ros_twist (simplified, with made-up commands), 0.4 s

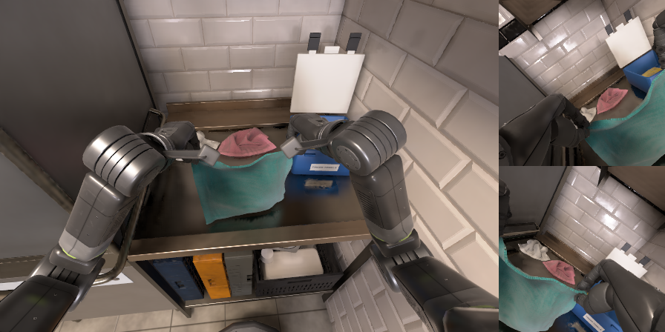R 448 -144 1134, 32 13 -94, 94 11 34, 0, tips 15 39 124, 22 51 126, 7 48 125, -12 47 121, -27 49 109. L 447 79 1133, 33 -13 -93, -93 10 -34, 0, tips 14 -38 125, 22 -51 126, 7 -49 125, -12 -47 122, -27 -49 109. Base. Head -6 46. Camera 72 -8 1476, 69 -7 -72, -10 -100 0

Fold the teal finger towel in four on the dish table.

right_twist: {linear: {x: -0.005, y: 0.001, z: 0.007}, angular: {x: 0.00, y: -0.01, z: 0.00}}
right_gripper: {position: 0.000}
right_thumb: {thumb_x: 0.000, thumb_y: 0.000, thumb_z: 0.000}
right_index: {index_x: 0.000, index_y: 0.000, index_z: 0.000}
right_middle: {middle_x: 0.000, middle_y: 0.000, middle_z: 0.000}
right_ring: {ring_x: 0.000, ring_y: 0.000, ring_z: 0.000}
right_little: {little_x: 0.000, little_y: 0.000, little_z: 0.000}
left_twist: {linear: {x: -0.006, y: 0.001, z: 0.008}, angular: {x: 0.00, y: 0.00, z: 0.00}}
left_gripper: {position: 0.000}
left_thumb: {thumb_x: 0.000, thumb_y: 0.000, thumb_z: 0.000}
left_index: {index_x: 0.000, index_y: 0.000, index_z: 0.000}
left_middle: {middle_x: 0.000, middle_y: 0.000, middle_z: 0.000}
left_ring: {ring_x: 0.000, ring_y: 0.000, ring_z: 0.000}
left_little: {little_x: 0.000, little_y: 0.000, little_z: 0.000}
cmd_vel: {linear: {x: 0.000, y: 0.000}, angular: {z: 0.000}}
head: {pan: 0.00, tilt: 0.00}
